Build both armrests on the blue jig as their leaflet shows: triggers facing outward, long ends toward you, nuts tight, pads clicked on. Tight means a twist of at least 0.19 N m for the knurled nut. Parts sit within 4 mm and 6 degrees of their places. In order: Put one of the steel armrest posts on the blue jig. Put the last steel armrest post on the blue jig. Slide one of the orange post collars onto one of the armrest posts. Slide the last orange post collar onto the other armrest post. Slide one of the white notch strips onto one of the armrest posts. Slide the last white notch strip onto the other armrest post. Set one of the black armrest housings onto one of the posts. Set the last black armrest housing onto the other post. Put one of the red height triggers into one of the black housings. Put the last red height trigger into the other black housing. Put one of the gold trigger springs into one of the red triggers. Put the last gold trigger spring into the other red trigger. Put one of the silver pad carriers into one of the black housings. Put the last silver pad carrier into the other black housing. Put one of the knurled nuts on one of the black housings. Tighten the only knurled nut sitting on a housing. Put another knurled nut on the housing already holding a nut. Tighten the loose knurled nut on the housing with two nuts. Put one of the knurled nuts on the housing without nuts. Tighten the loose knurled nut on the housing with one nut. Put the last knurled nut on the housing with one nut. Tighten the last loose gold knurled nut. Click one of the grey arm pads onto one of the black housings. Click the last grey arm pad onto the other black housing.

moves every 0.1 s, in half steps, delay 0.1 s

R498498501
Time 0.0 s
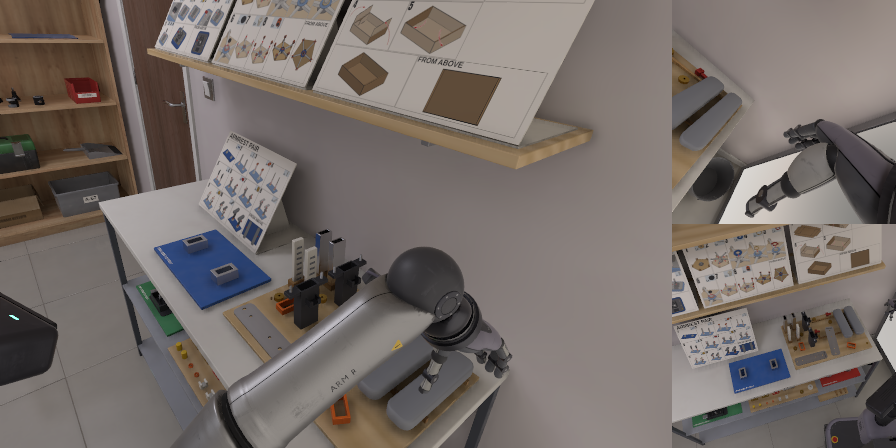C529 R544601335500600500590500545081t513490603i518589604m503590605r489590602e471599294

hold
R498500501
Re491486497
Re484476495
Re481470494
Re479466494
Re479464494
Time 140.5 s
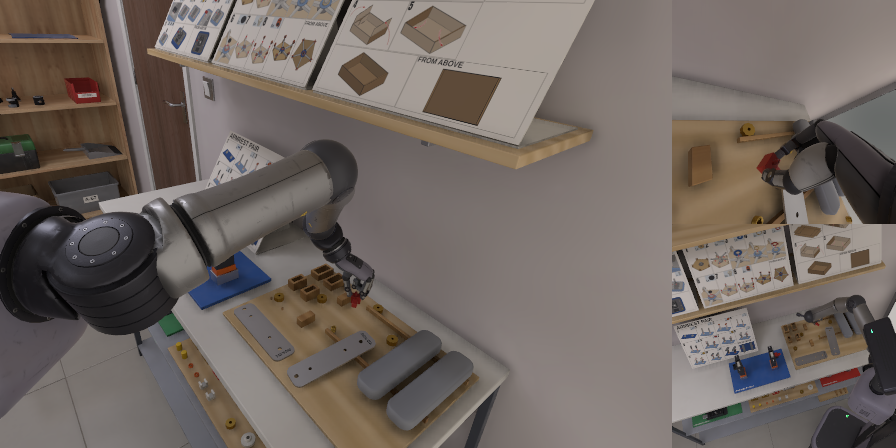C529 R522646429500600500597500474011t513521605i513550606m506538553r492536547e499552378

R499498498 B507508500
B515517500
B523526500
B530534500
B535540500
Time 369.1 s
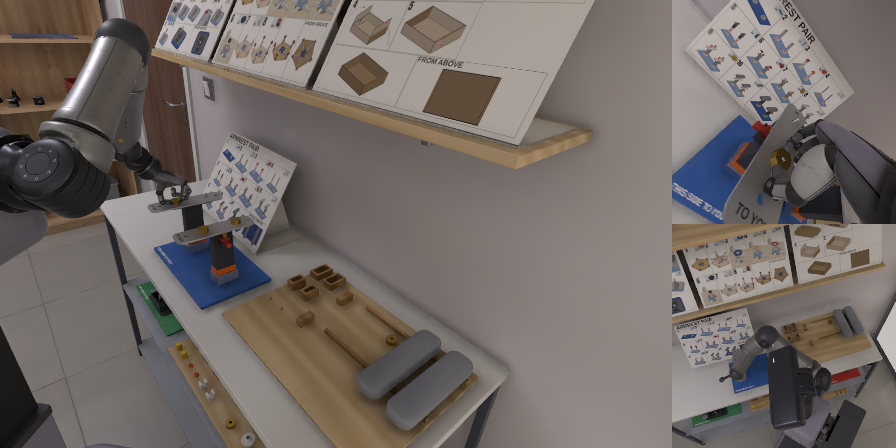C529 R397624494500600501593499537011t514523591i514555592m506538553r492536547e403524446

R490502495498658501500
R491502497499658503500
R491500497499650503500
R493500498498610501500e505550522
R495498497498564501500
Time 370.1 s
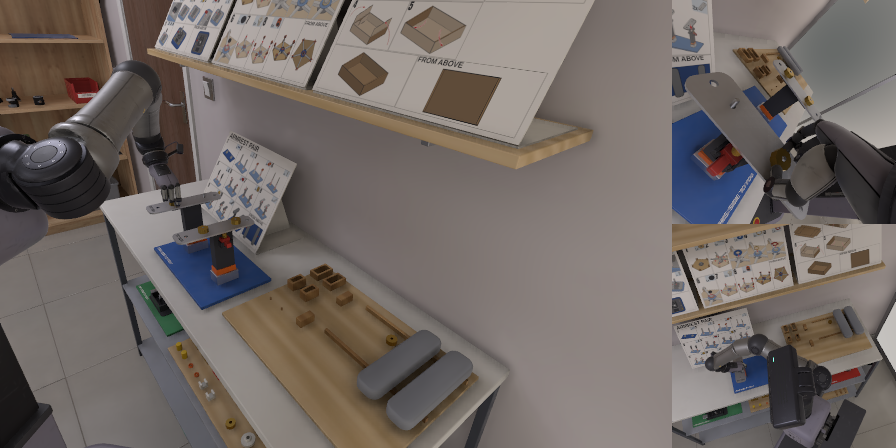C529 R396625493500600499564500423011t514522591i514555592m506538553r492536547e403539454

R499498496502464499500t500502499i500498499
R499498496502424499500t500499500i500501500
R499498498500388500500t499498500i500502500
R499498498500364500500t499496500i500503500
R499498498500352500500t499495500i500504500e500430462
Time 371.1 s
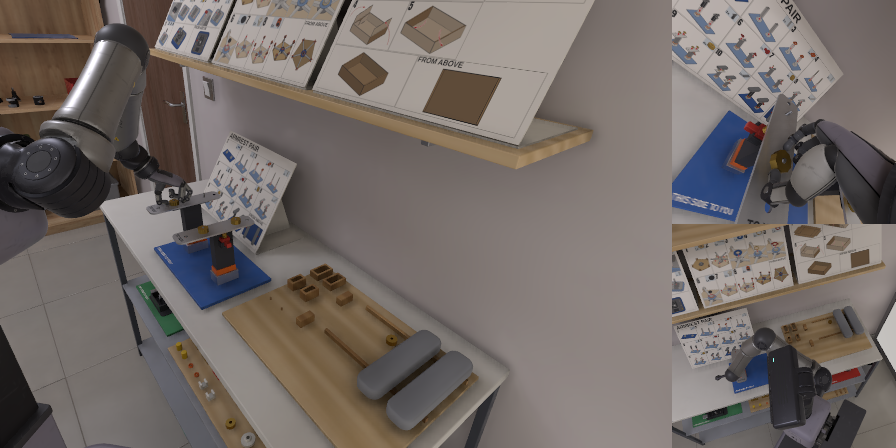C529 R397625494500600501583499556019t514517591i514560592m506537557r492534551e406520443

R496500495498346501500
R496500495498344501500
R498500494500352500500m500500501
R501500496500392500500m500500501
R503500497502438499500
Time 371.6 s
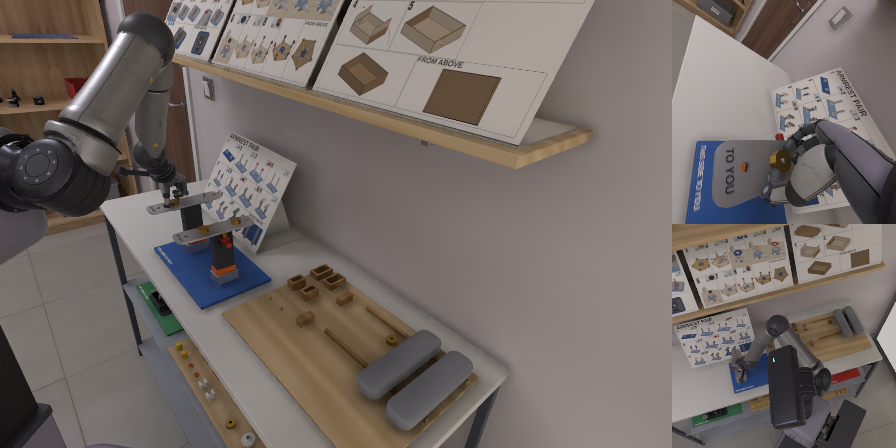C529 R396625493500600500493500600019t514517591i514560592m506537561r492533555e425519437

hold
hold
hold
hold
R498498501500504500500t500505499i500495499r500500501
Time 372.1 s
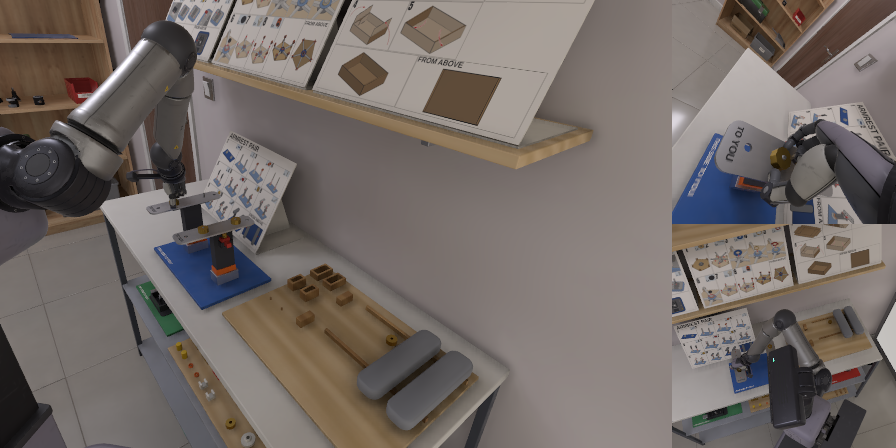C529 R397625493500600500475500597019t514517591i514560592m506537562r492533555e429520436

R496498499500508500500i500494499
R496498499500510500500t501505500
R496498499500512500500i501495500
R497498499500516500500t501502499i501496498
R497498499500524500500t501512495i503487493m500500498r500500498e480494504
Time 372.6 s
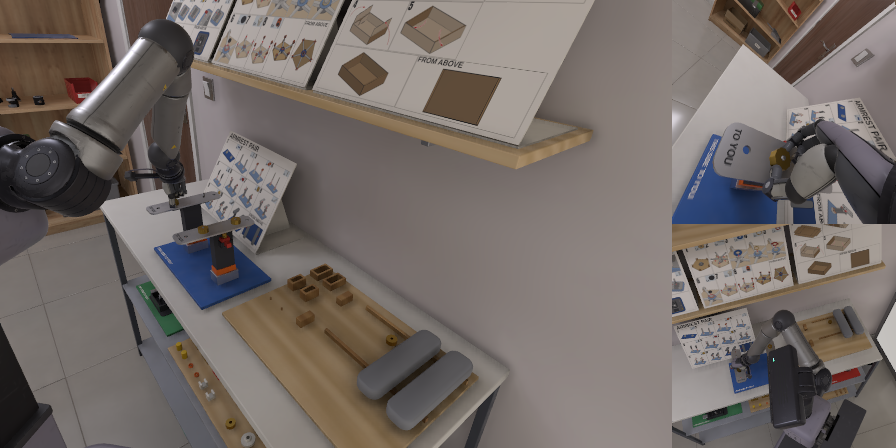C529 R396625493500600500482500598012t514522591i515555592m506537562r492533556e427519436

R497498499500552500500t502521489i504480486m500500497
R497498499500580500500t503524487i505478485r500500497e422484517
R497498497499602498500t503525486i504476484m500500497e397484521
R497498497499614498500t504525486r500500498
R497498499499618498500t504525485i506475483m500500497r500500498
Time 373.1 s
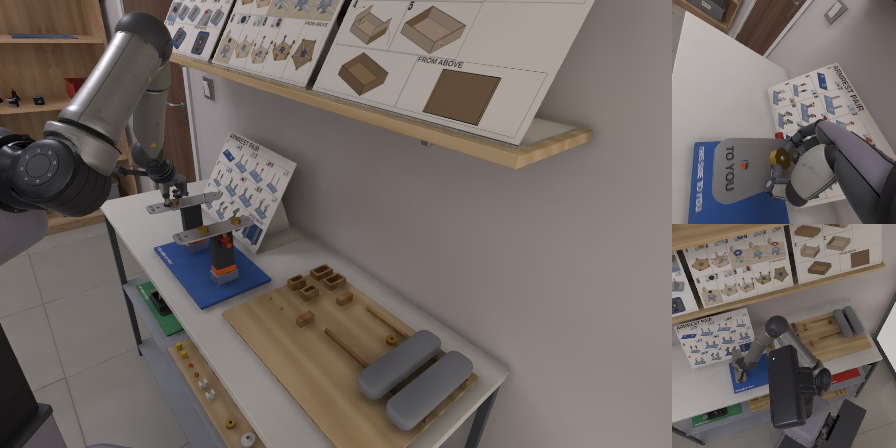C529 R396624494500600500533500595010t514523591i515555592m506537558r492534552e413517439

R497500497500618500500r500500498
R497500497500618500500
R496500495500616500500m500500498r500500498
R496500495498606501500
R498502494498592501500
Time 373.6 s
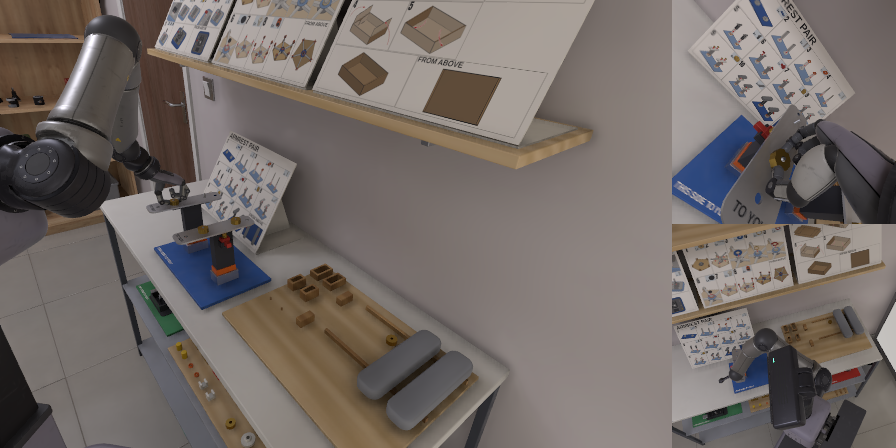C529 R396624494500600501590500544010t510523591i515555593m506537555r492534550e401521444

R498502494498562501500t508525484i506475481m500501498r500501498
hold
hold
hold
R499500498i505476482r500501499
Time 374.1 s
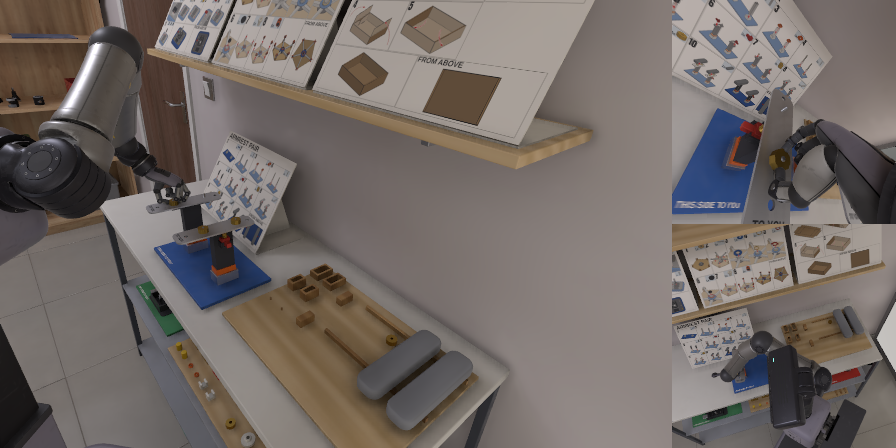C529 R396624493500600500598500519010t509524591i515554592m506538553r492535547e400524447

hold
Rt508520489i503480488
R499500498500502500500t503507497i501492497
R500498500t499499500i499500500r500499501
Rt499497500i499502500
R500494500t499496501i499504500
R497480499t499495501i499504500
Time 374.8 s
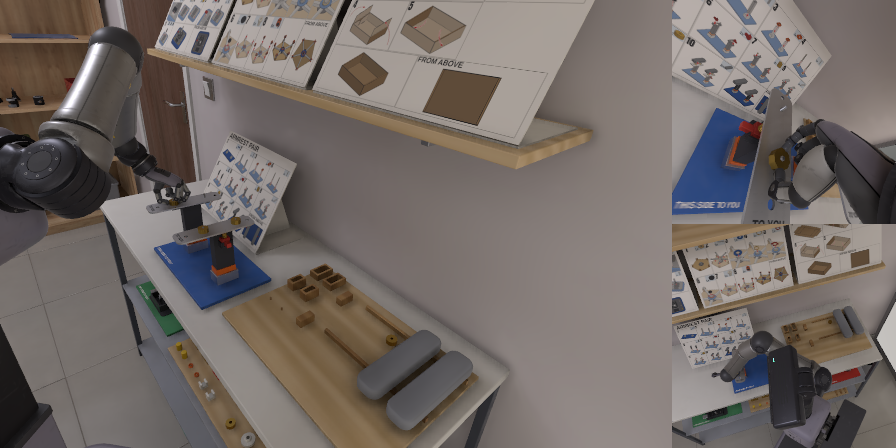C529 R396624493500600500598500518013t508522591i515556593m506538553r492535548e400524447

R497464499t502491499i499509499m500499504r500499503
R497452499t504494499i499507499m500500505r500499505
R499450498t504497499m500500505
R499462498t503500500m500500505r500500504
Rm500499504r500500503
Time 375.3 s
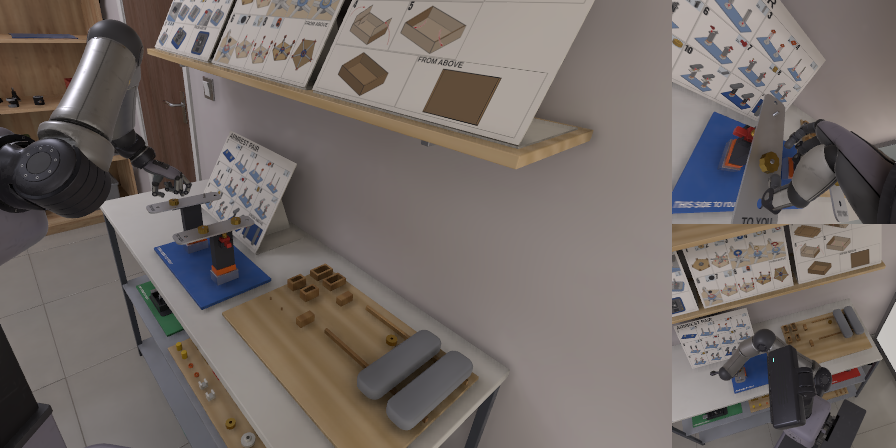C529 R396617493500600500598500518025t511514591i514565592m506538558r492533552e402520444

Rm500499504
hold
hold
Rr500500501 B499499500
B495494500
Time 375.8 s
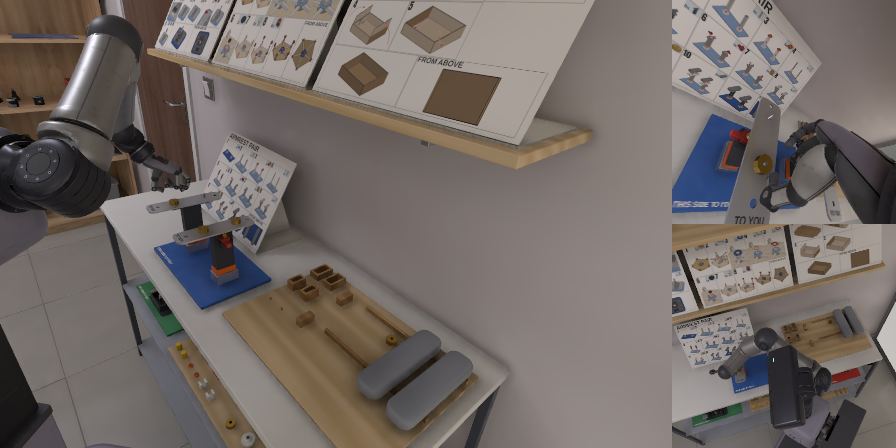C529 R396616493500600500598500518024t513514591i514565592m506536562r492533555e402519443

B487485500
B477475500
B468466500
B463459500
B460456500
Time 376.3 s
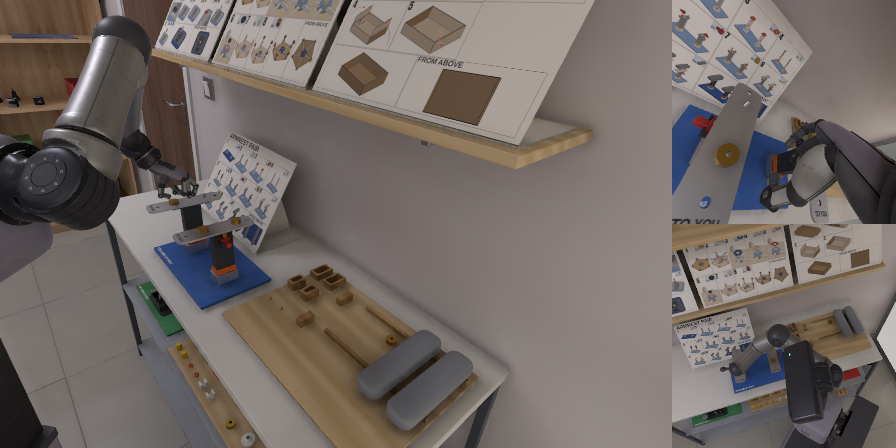C529 R408615478500600500598500518024t513514591i514565592m506536562r492533556e415519428

B460456499
B462458499
B467463500
B474472500
B483482500
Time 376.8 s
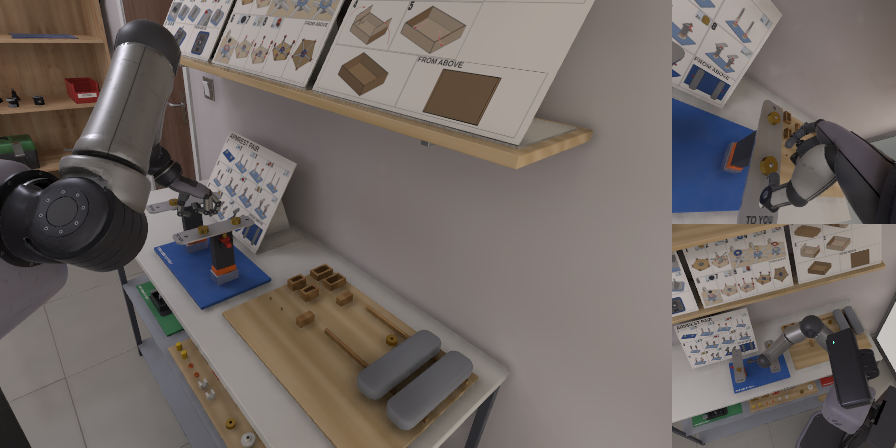C529 R429615454499600501598500517024t513514591i514565592m506536562r492533556e433519406

B493492500
hold
hold
hold
hold
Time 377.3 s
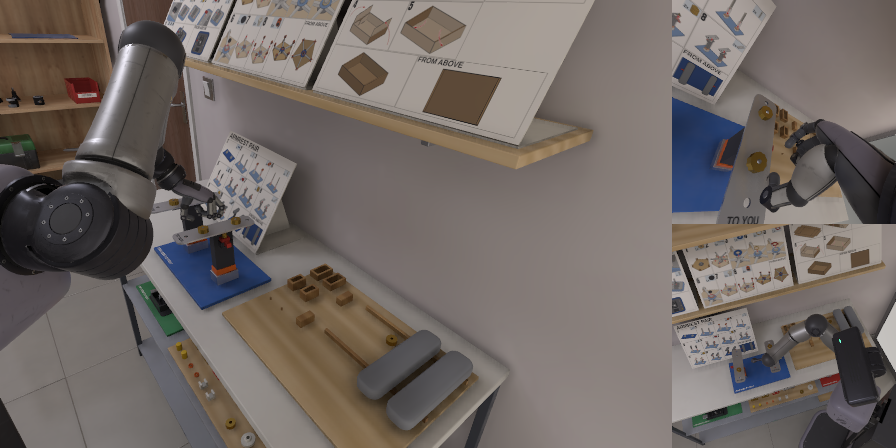C529 R428616455500600500598500518024t513514591i514565592m506536562r492533556e435520404

hold
hold
hold
R523504492500496500500t501503500i500496500
R553510482500490500500t502511499i501488500
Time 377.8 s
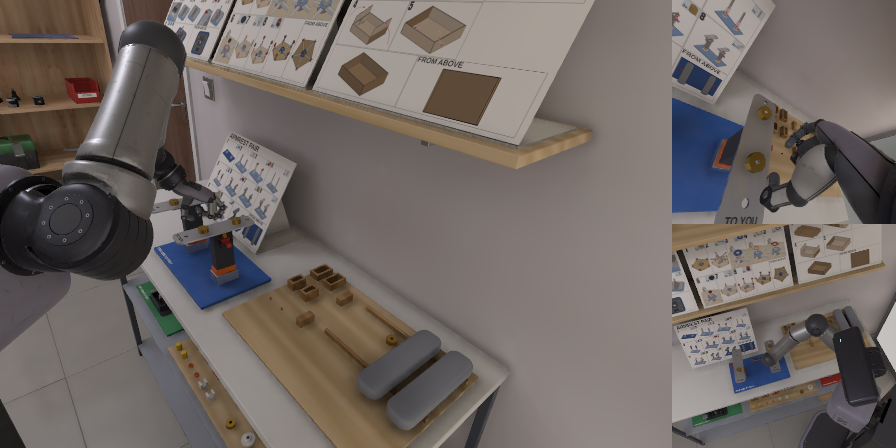C529 R430616454500600500598500518022t513515591i514563592m506536562r492533556e435519404

R596516472500476500500t502511499i501488500
R630520466500464500500i501488500
R654524462500452500500t500505500i500495500
R666528460500444500500t500504500i500496500
R668532459500438500500t500503500i500499499
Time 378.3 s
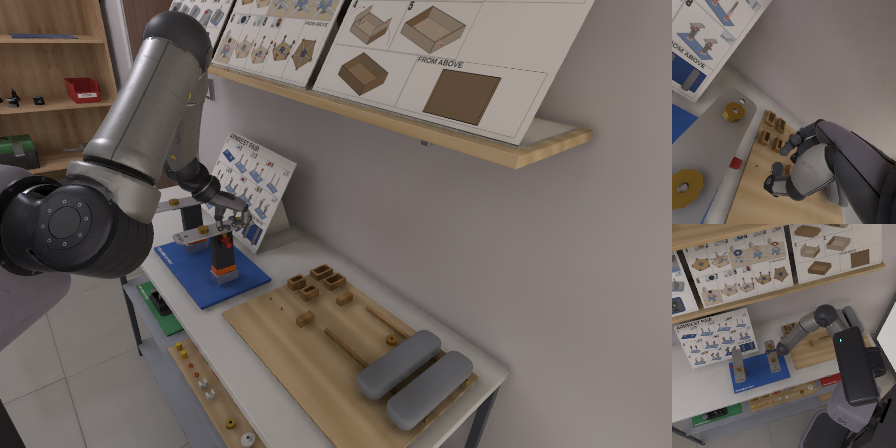C529 R454620449500600501591500541004t514527591i515550592m506536562r492533556e450515397

R668536459500436500500t500500498i501492497m500500499r500500499
R668544459497434499500t500499500i500499500m499500500r500501500
R668550459497434499500t500501499i500498499
R666556460499434498500t501510496i501493496m500500498r500500498
R665562456499434498500t500502501i499502501m500500501r500499500
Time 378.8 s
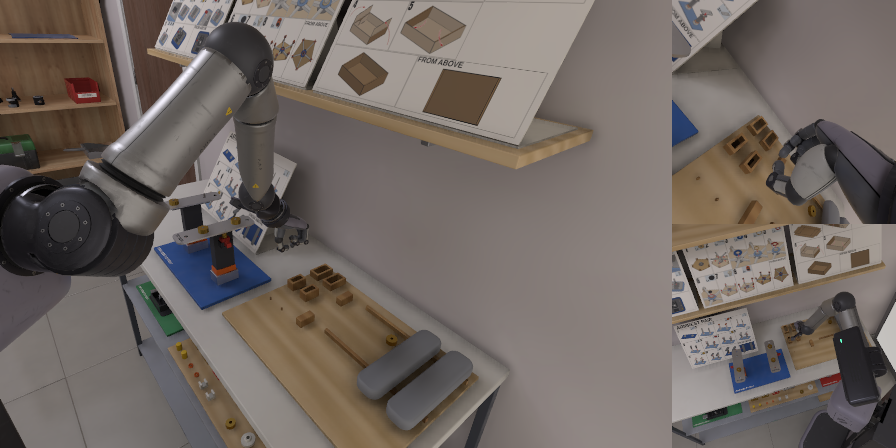C529 R488628442499600500565500576000t515530589i516545590m505536562r492534555e475520385

R661568451499436498500i499504502m500500501
R659572445499440498500r500500501
R656578436499444498500
R651580427501448497500
R642582413499454498500
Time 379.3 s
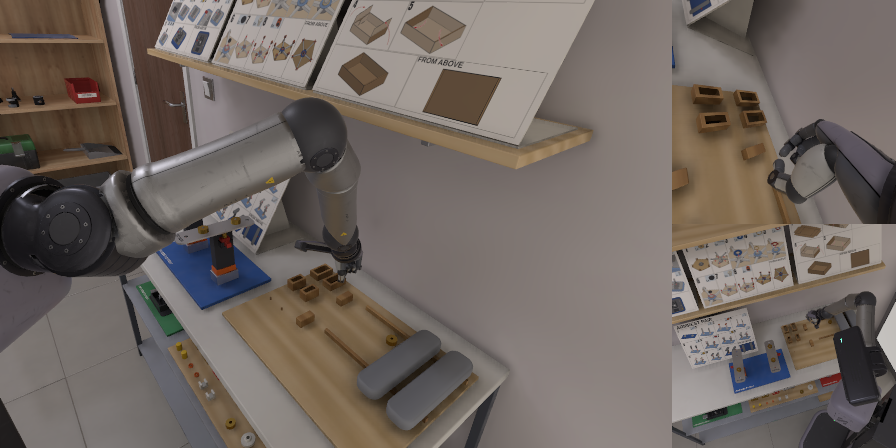C529 R520642432499600500529500596000t514530591i515549592m505536563r492534555e498542364

R631580404499462498500e539632413
R608570401499472498500e524614431
R586558409499480498500
R556548433
R531540460
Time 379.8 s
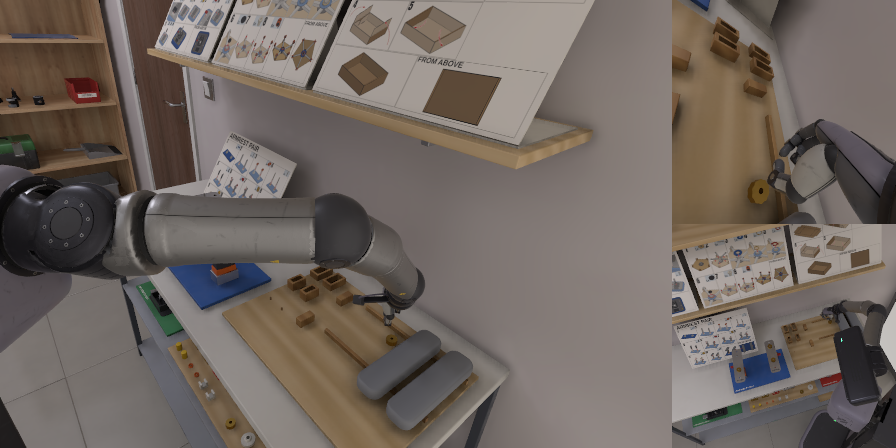C529 R541657414500600500508500600000t514530591i515549592m505536563r492534555e503563351

R513528481
hold
hold
hold
hold
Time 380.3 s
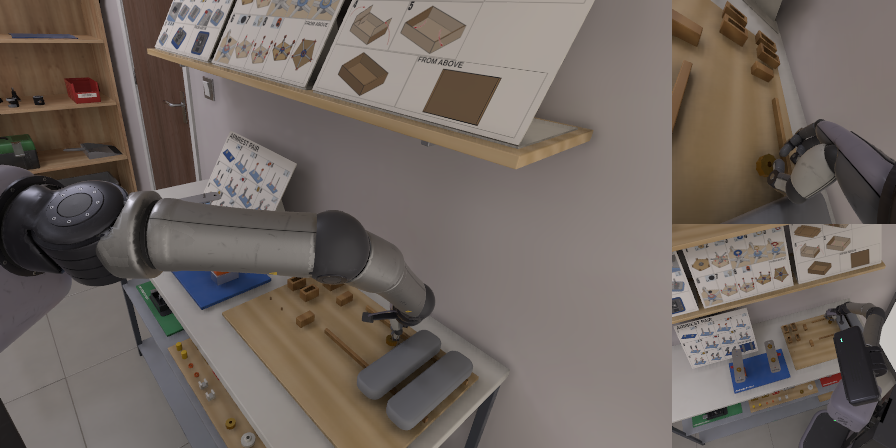C529 R542660413500600500508500600000t514530591i515549592m505536563r492534555e503566352

hold
hold
hold
hold
R496496501
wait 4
R496502499
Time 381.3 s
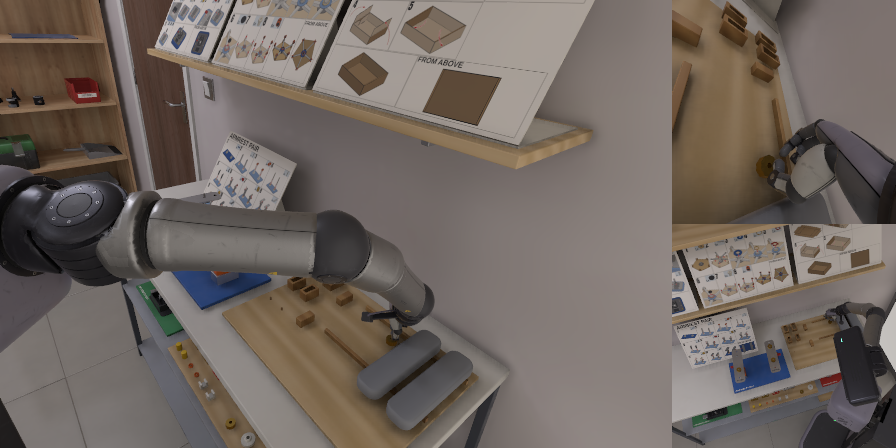C529 R542660413500600500508500600000t514530591i515549592m505536563r492534555e503566352

R496506499
R496508499
R496510499
R496510501
R498510501
